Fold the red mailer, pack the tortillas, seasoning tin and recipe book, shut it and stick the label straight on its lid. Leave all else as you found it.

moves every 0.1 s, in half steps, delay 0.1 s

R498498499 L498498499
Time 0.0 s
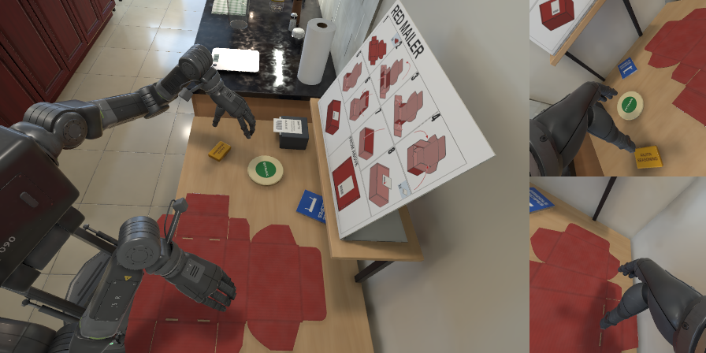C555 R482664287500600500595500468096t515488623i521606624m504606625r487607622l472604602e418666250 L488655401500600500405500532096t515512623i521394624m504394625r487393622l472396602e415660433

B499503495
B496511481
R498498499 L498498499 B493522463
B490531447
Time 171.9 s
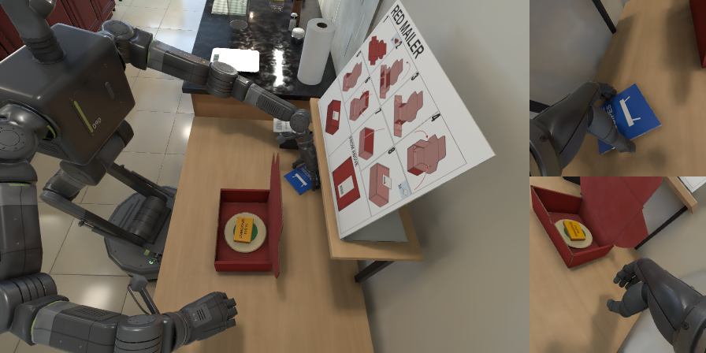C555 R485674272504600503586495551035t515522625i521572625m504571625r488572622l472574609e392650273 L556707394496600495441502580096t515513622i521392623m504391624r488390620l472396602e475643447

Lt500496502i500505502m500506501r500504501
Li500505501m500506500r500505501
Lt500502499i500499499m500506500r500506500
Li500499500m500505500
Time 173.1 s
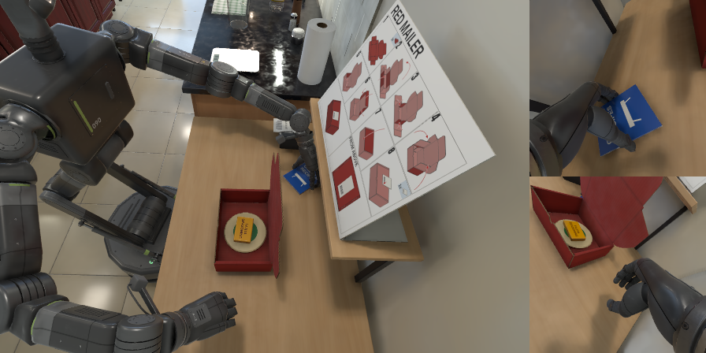C555 R485674272504600503586495551035t515522625i521572625m504571625r488572622l472574609e392650273 L556706394496600495441502580096t516511623i521399626m504399625r488400621l471394601e475643447

hold
Li500502500r500501500l500498499
hold
hold
L483500503500498500500
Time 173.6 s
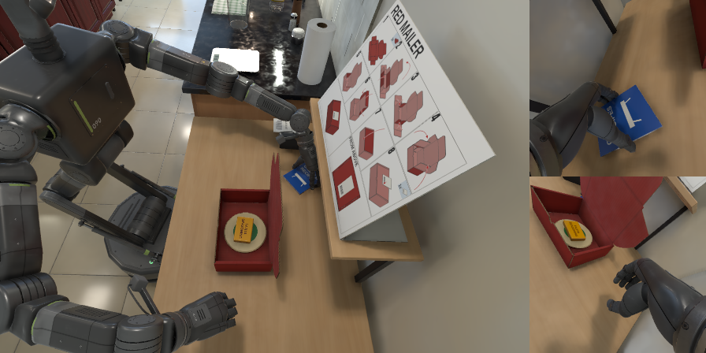C555 R485674272504600503586495551035t515522625i521572625m504571625r488572622l472574609e392650273 L556706394496600495441502580096t516512623i521400626m504401625r488400622l471393601e475643447

L466500502500494500500
L442500502500492500500e498502602
L423500500500490500500
L410500501500488500500
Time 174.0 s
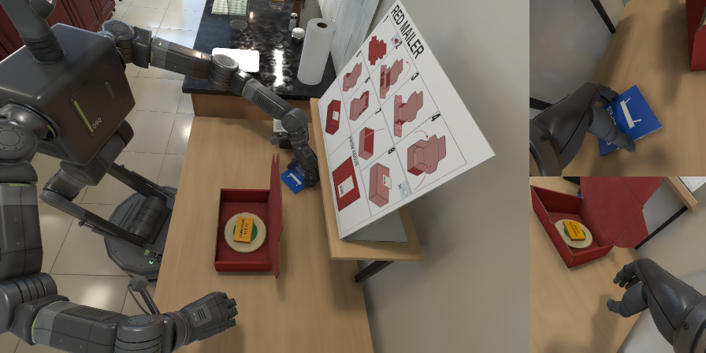C555 R485674272504600503586495551035t515522625i521572625m504571625r488572622l472574609e392650273 L549706394497600495437502578096t515512623i521400626m504400625r488400622l472393601e475644459

L400500499499486502500
L397500500499486502500
L397500500499486502500
L399500500499486502500
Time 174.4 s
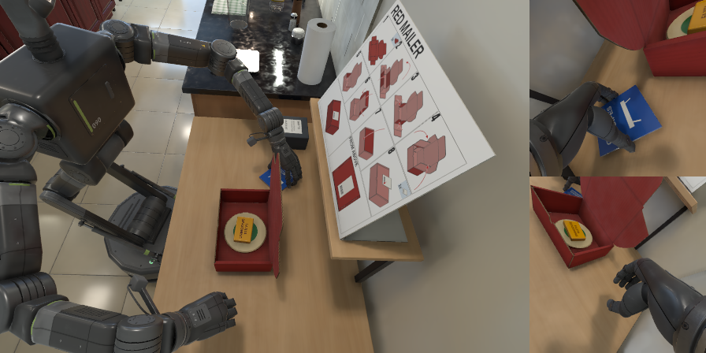C555 R485674272504600503586495551035t515522625i521572625m504571625r488572622l472574609e392650273 L530706394497600494430502572096t515512623i521400626m504400625r488400622l472393601e473641476

L399500500499484502500
L402500499499484502500
L400500499502486501500
L400500499502486501500e485518518
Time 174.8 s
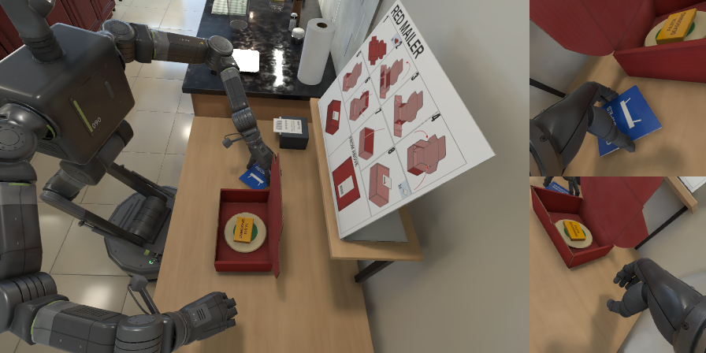C555 R485674272504600503586495551035t515522625i521572625m504571625r488572622l472574609e392650273 L511706393497600493423502564096t515512623i521400626m504400625r488400622l472393601e469643485

L399502500500486500500t501490503r500502500e487520514
L401502501499484502500e488524508
L399502500501486503500e488528501
L399500500502486501500e490532493
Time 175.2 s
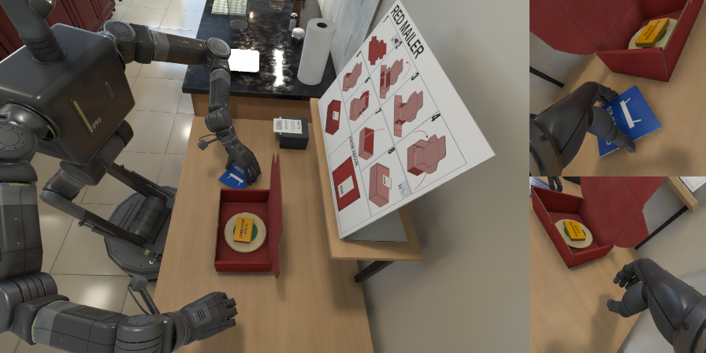C555 R485674272504600503586495551035t515522625i521572625m504571625r488572622l472574609e392650273 L491706393498600493417502556096t515512623i521400626m504401625r488401621l472393601e466647489

L400502499500486500500e491534487
L401502497500484500500
L401502490501484503500
L405502477502484501500
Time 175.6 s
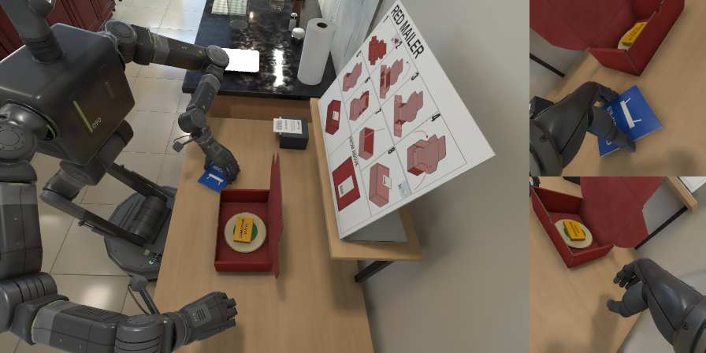C555 R485674272504600503586495551035t515522625i521572625m504571625r488572622l472574609e392650273 L472706392499600493412503547096t515512623i521400626m504401625r488401621l472393601e464653487

L419502455502484501500
L434502433502484501500e503550387
L451502419502484501500e501542376
L460502409502484501500e494536372
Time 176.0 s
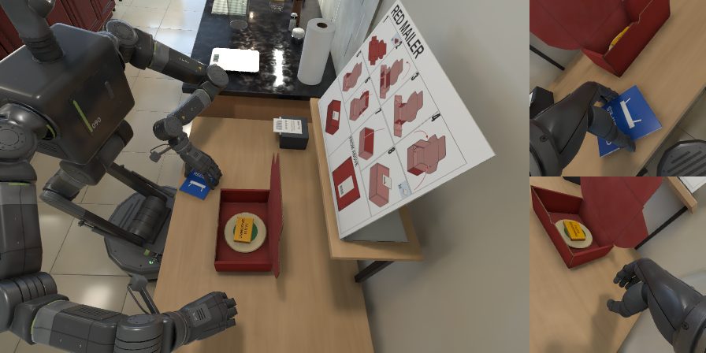C555 R485674272504600503586495551035t515522625i521572625m504571625r488572622l472574609e392650273 L458706382499600493407502537096t515512623i521400626m504401625r488401621l472393601e463664472

L466502406500484500500e484532374
L468502405500486500500e478524378
L468502405500486500500e472518382
L470502410502486501500e468512391
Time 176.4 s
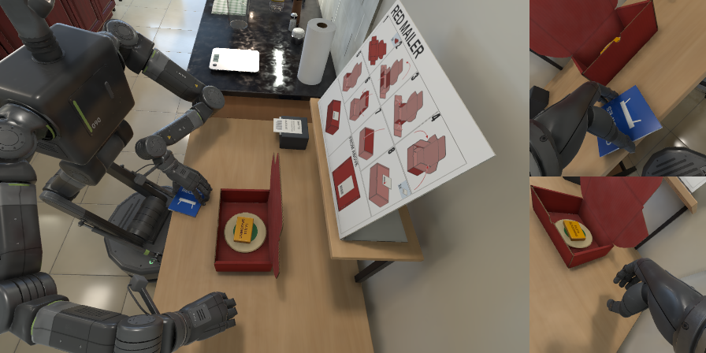C555 R485674272504600503586495551035t515522625i521572625m504571625r488572622l472574609e392650273 L451706364500600493404502528096t515512623i521400626m504401625r488401621l472393601e462670449

L475502425500488500500e470508412
L482502448500492500500
L492502474
hold
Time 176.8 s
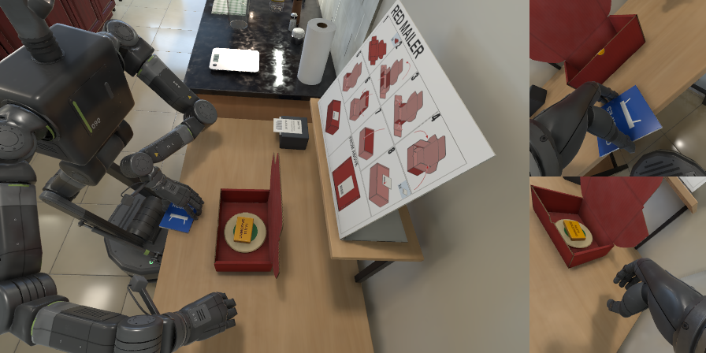C555 R485674272504600503586495551035t515522625i521572625m504571625r488572622l472574609e392650273 L447706351501600493402502520096t515512623i521400626m504401625r488401621l472393601e456671431

L500502500
Lt502490503i500501500m500503501r500502501
Lt501492502i500501500
L500504500500500496500t500497501i500500501m500501500r500501500
L497508501500500491500i500496499r500499500l500501501
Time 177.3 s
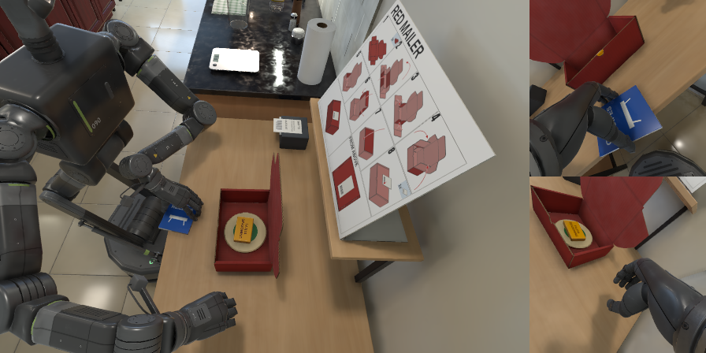C555 R485674272504600503586495551035t515522625i521572625m504571625r488572622l472574609e392650273 L447706351501600493402502520096t515512623i521401626m504401625r488401622l472393601e456671430

L497508501500500491500t500489503i500499500m500502500r500501500l501505503
L499504502t501481504i500504501m500504500l501510505
Lt501478505i500508502m501507501
Lt501480504r500504501l500505503
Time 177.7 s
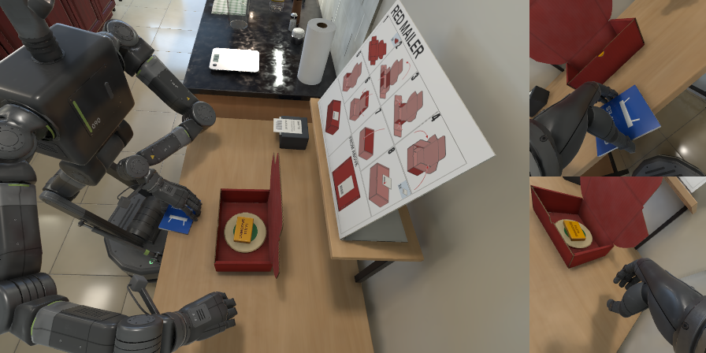C555 R485674272504600503586495551035t515522625i521572625m504571625r488572622l472574609e392650273 L447707350506600492402507520096t515512623i521399626m503399625r487400621l472398603e455672429

L504502502500500500500t500481504
hold
hold
L504490502r500503501
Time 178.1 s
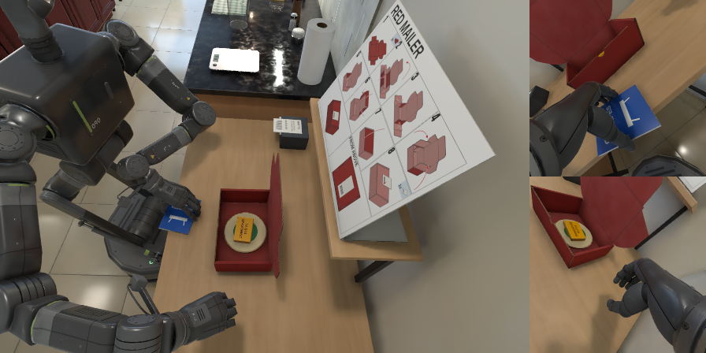C555 R485674272504600503586495551035t515522625i521572625m504571625r488572622l472574609e392650273 L447707350506600492402507520096t515511623i521399626m504399625r487400622l472403606e455672430

L506470501
L512432497e519468482
L524402495e541432472
L550396487500496500500e558398474
